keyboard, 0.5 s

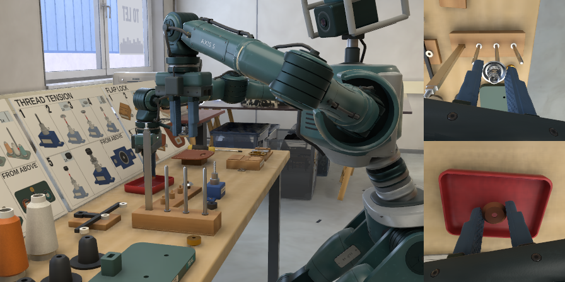R -172 321 1277, 0 100 0, -12 0 -99, 29. L -57 152 986, 1 100 0, 87 -1 -50, 29. Base. Camera 358, 0 17 98, 100 1 0

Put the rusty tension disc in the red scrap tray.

R> f17 x29 L> x29
